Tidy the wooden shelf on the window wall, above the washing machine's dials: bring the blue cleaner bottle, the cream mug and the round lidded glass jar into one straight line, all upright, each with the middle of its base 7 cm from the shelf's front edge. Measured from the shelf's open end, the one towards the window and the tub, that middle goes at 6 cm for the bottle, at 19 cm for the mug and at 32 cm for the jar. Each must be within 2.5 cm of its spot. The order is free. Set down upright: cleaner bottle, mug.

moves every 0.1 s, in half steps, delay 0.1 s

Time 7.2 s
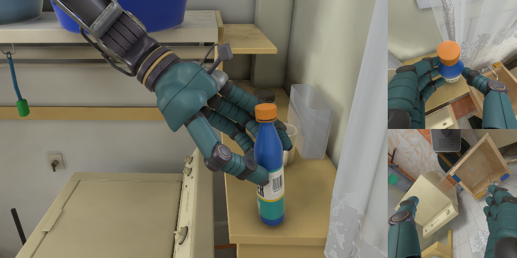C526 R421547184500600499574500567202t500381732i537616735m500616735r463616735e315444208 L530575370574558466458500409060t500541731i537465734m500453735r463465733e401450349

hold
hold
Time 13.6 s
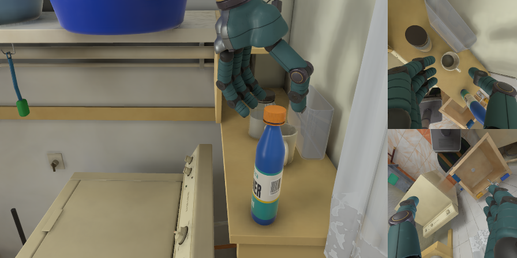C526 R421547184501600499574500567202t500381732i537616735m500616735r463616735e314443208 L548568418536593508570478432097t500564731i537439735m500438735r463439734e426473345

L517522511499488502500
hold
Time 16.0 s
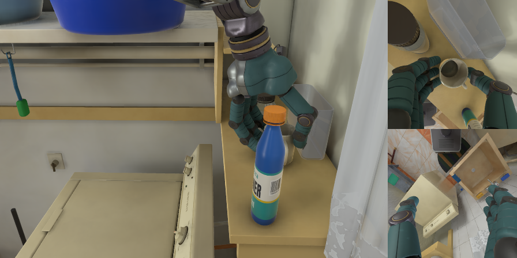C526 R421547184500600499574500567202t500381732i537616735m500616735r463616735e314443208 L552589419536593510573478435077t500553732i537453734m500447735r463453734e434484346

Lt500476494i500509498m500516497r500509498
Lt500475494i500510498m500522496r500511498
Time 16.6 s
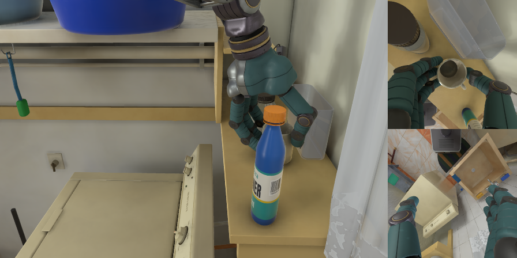C526 R421547184500600499574500567202t500381732i537616735m500616735r463616735e314443208 L552589419536593510573478435074t500548731i537461733m500445735r463459733e434484346

L497484493
L493470486
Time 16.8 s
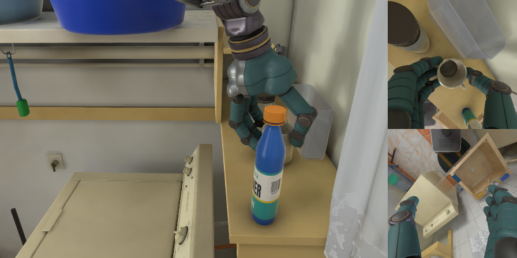C526 R421547184500600499574500567202t500381732i537616735m500616735r463616735e314443208 L552589419536593510573479435074t500548731i537461733m500445735r463459733e434484346

L479464470500502500500
L462470453
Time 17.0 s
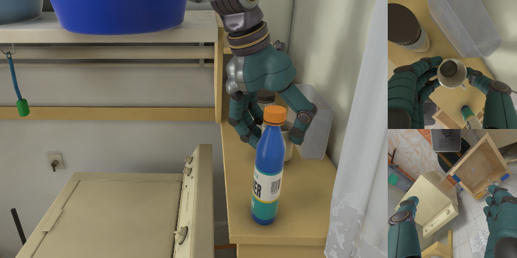C526 R421547184500600499574500567202t500381732i537616735m500616735r463616735e314443208 L550585417537593510572478435074t500548731i537461733m500445735r463459733e431479344

L457482442502504501500
L455492441
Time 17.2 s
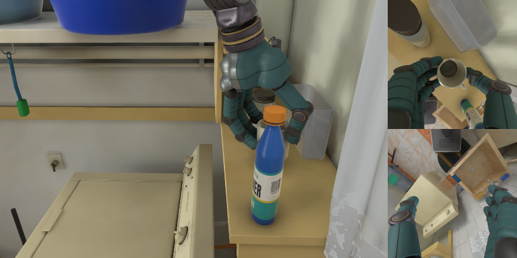C526 R421547184500600499574500567202t500381732i537616735m500616735r463616735e315444208 L545583411537592510571478434074t500548731i537461733m500445735r463459733e427471340

L457504442499504502500
L459510446498504503500
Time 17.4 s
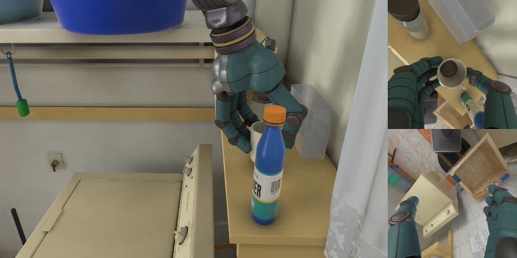C526 R421547184500600500574500567202t500381732i537616735m500616735r463616735e315444208 L540584406538592510571478433074t500548731i537461733m500445735r463459733e422465337

L469520460
L482526473
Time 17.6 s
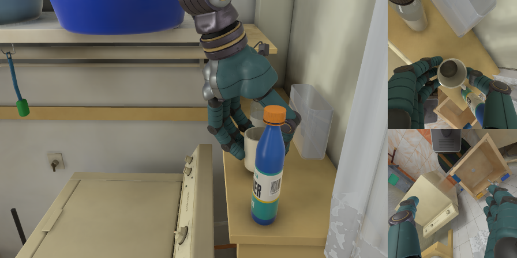C526 R421547184500600500574500567202t500381732i537616735m500616735r463616735e315444208 L536585401538592509570478432074t500548731i537461733m500445735r463459733e420462336

L494526484
L500516493
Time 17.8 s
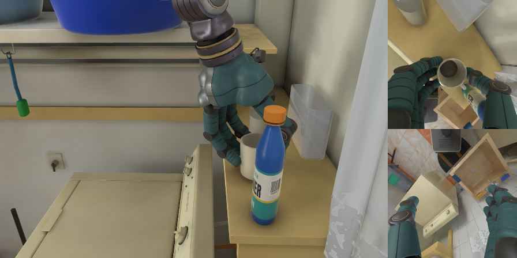C526 R421547184500600499574500567202t500381732i537616735m500616735r463616735e315444208 L535589400537592509570478432074t500548731i537461733m500445735r463459733e420462335

L501506498
hold
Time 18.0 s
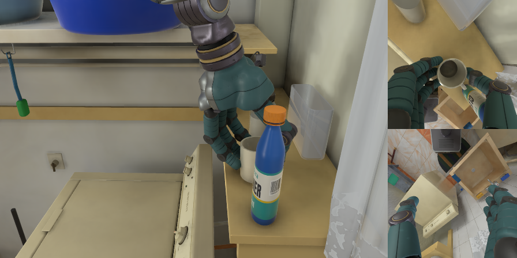C526 R421547184500600499574500567202t500381732i537616735m500616735r463616735e315444208 L535589400537593509570479432074t500548731i537461733m500445735r463459733e420462335

hold
hold
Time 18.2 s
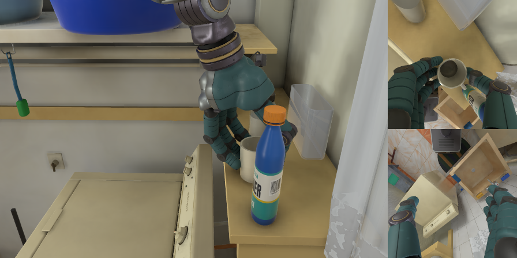C526 R421547184500600499574500567202t500381732i537616735m500616735r463616735e314443208 L535589400536593509570479432074t500548731i537461733m500445735r463459733e420462335

L502498497
hold
hold
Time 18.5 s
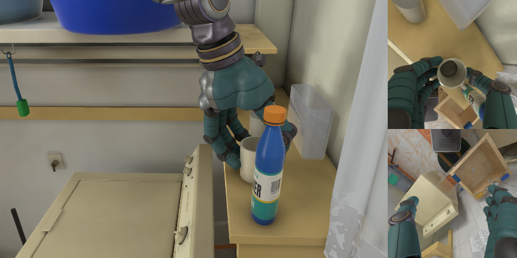C526 R421547184500600499574500567202t500381732i537616735m500616735r463616735e314443208 L535589400536593509570479432074t500548731i537461733m500445735r463459733e420462335

hold
hold
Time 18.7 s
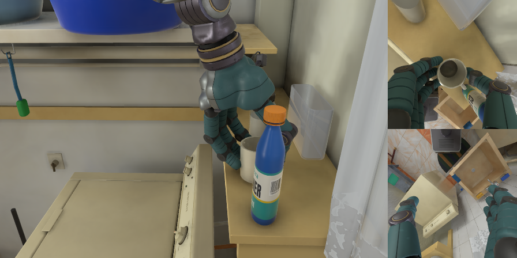C526 R421547184500600499574500567202t500381732i537616735m500616735r463616735e314444208 L535589400536593509570479432074t500548731i537461733m500445735r463459733e420463335

hold
hold
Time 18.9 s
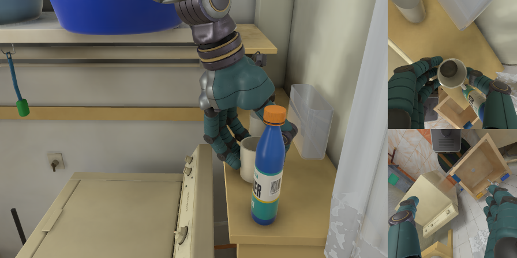C526 R421547184500600499574500567202t500381732i537616735m500616735r463616735e315444208 L535589400536593509570479432074t500548731i537461733m500445735r463459733e421463335

L501500498t500487498i500504499m500515498r500505499
Lt500499500i500501500m500501500r500501500
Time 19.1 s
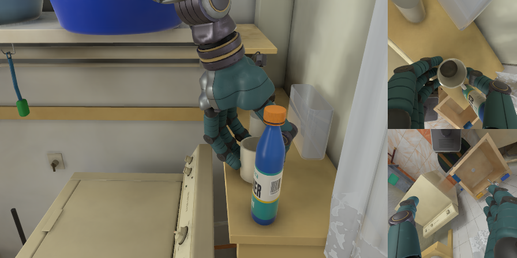C526 R421547184500600499574500567202t500381732i537616735m500616735r463616735e314443208 L535589399536593509570479432074t500548731i537461733m500445735r463459733e420463335

Lt500501500i500499500m500499500r500499500
Lt500501499i500498500m500498500r500498500
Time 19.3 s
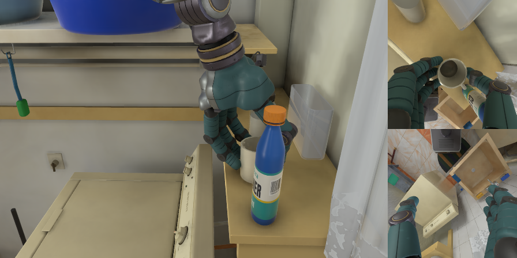C526 R421547184500600499574500567202t500381732i537616735m500616735r463616735e314443208 L535589400536593509570479432078t500551731i537460733m500444735r463458733e420463336

Lt500501499i500497500m500498500r500497500
Lt500501500i500497500m500497500r500497500
Lt500508501i500487501m500493500r500488501
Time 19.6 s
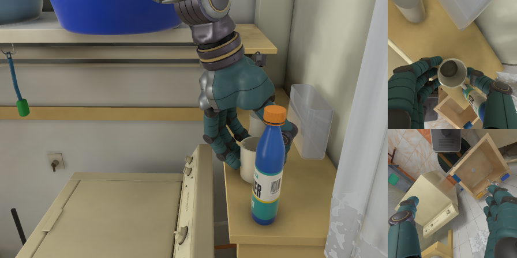C526 R421547184500600499574500567202t500381732i537616735m500616735r463616735e314443208 L535589400536593509570479432080t500551731i537458733m500443735r463457733e421463336

Lt500515501i500482501m500489500r500483501
Lt500512501i500484501m500492500
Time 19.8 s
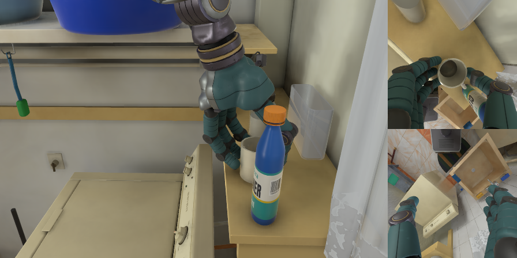C526 R421547184500600499574500567202t500381732i537616735m500616735r463616735e314443208 L535589400536593509570479432088t500555731i537451734m500439735r463450734e421463336

Lm500498499r500492500
Lt500502500i500496500m500502499
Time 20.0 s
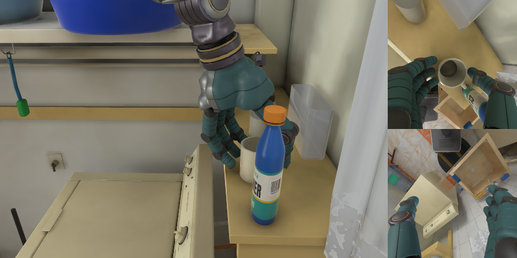C526 R421547184500600499574500567202t500381732i537616735m500616735r463616735e314443208 L535589400536593509570479432102t500563732i537441734m500433735r463441734e420463336

Lm500504499r500498500
Lm500503500
Lm500503500
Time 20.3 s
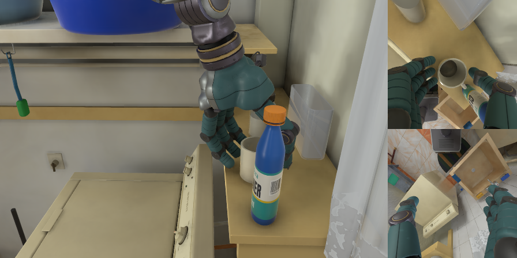C526 R421547184500600499574500567202t500381732i537616735m500616735r463616735e314443208 L535589400536593509570479432099t500564732i537439734m500437734r463439734e420463336

hold
hold
L498476496
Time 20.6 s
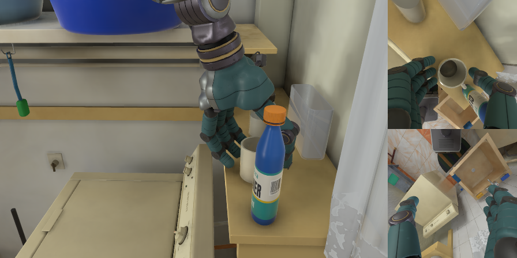C526 R421547184500600499574500567202t500381732i537616735m500616735r463616735e314443208 L535589400536593509570479432098t500564732i537439734m500438734r463439734e420463336

L493450496
L492420502506496499500
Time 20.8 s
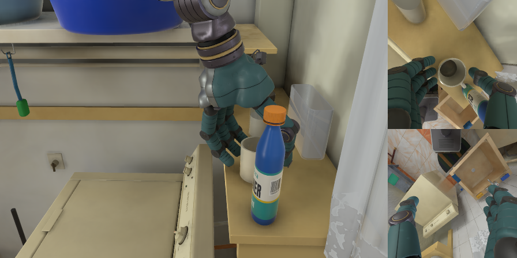C526 R421547184500600499574500567202t500381732i537616735m500616735r463616735e315444208 L534583400537593509570479432098t500564732i537439734m500438734r463439734e418460335

L490408515511492498500
L496416538514490497500
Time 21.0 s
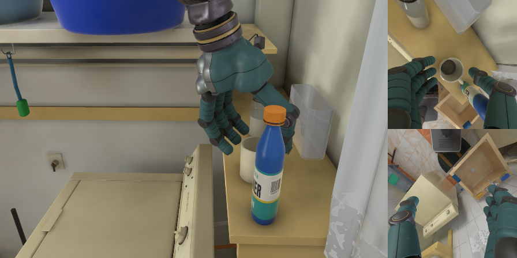C526 R421547184500600499574500567202t500381732i537616735m500616735r463616735e315444208 L534575401538592513572480433098t500564732i537439734m500438734r463439734e414456333

L503434567516490498500
L511454589516490498500
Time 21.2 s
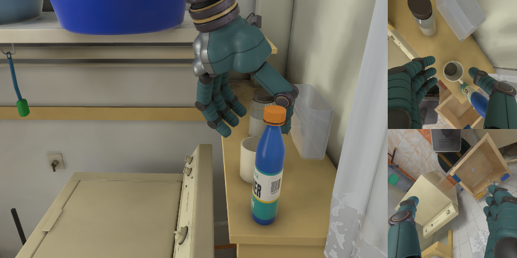C526 R420547184500600499574500567202t500381732i537616735m500616735r463616735e315444208 L533567408538590519574483435098t500564732i537439734m500438734r463439734e413455332

L514466598516490498500
L513470600515490496500
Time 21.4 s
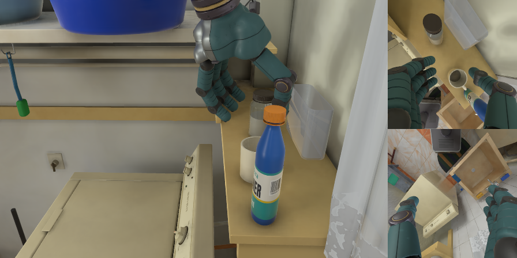C526 R421547184500600499574500567202t500381732i537616735m500616735r463616735e314443208 L535563421537589526577486437098t500564732i537439734m500438734r463439734e416457333

L514470595515490496500
L510472583515490496500
